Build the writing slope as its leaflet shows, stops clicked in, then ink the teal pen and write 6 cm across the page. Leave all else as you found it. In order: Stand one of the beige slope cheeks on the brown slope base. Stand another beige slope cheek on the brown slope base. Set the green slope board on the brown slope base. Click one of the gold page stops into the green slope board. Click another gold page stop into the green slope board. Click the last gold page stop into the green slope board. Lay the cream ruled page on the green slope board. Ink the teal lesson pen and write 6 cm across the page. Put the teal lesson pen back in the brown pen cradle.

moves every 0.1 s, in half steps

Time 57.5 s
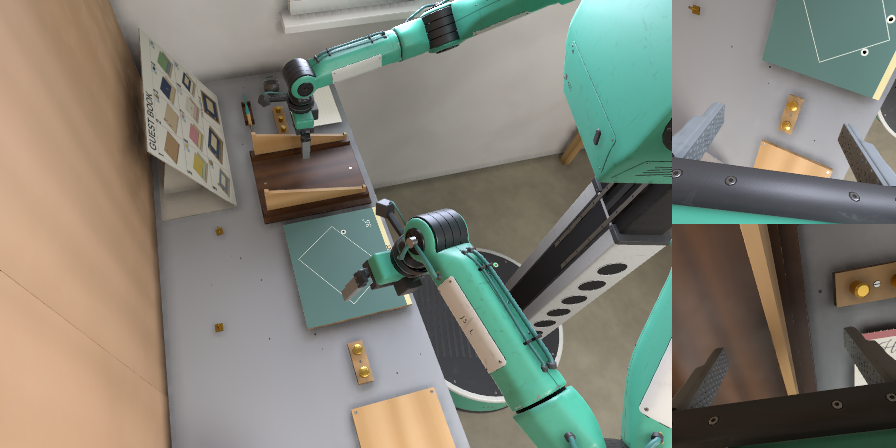C558 R479744471498600500476500597110e568676502 L519702338470595503590528534110e580650255

R502408500 L503550512509508483500
R502398500500498500500 L503560514511510479500
R505410488500488500500 L501566514511510477500
R510430469498476500500 L501572514511510479500
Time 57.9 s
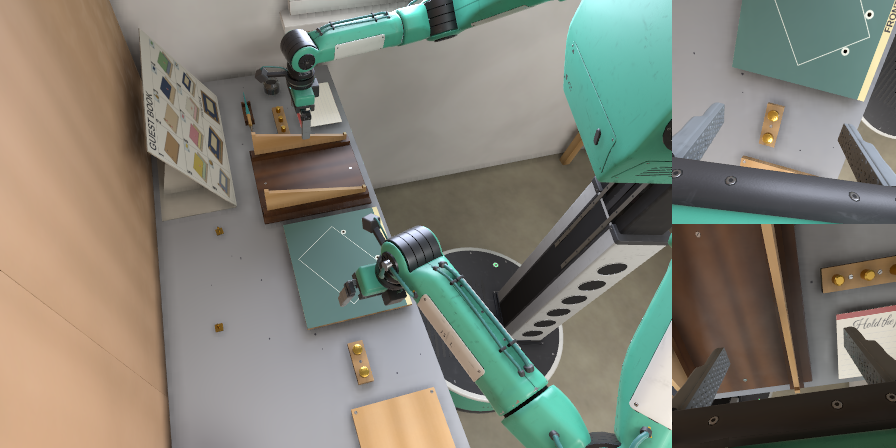C558 R480724470497600500473500596110e568672507 L519715341485598511595511529110e579654258

R515458459496466500500 L501572512509508483500
R517480455496464500500 L503570508507506488500
R519496457496464500500 L502560506503504492500
R519502457496464502500 L502550502
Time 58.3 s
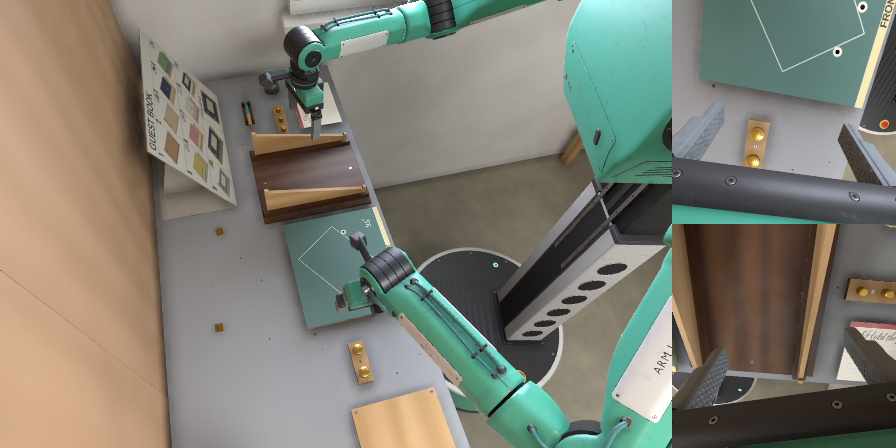C558 R483719461497600497449501586110e567671507 L519730342496598517597500525110e579659262

R517502457496462502500 L502538502
R517504455496464502500 L502526500
R517504455494464502500 L502512500
R519504457496464502500
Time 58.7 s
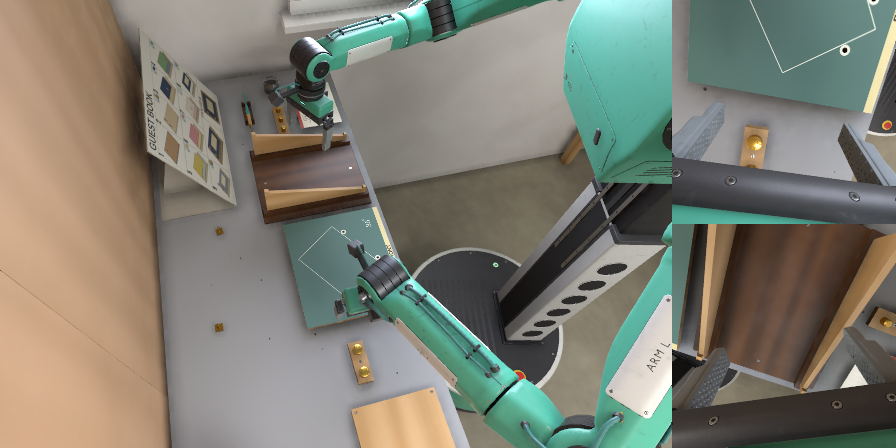C558 R486720451497600493427503569110e567672506 L519736343496599517597500525110e579662264

R519502459496464502500
R517502457496464502500
R517502457496464500500
R517502457496464500500
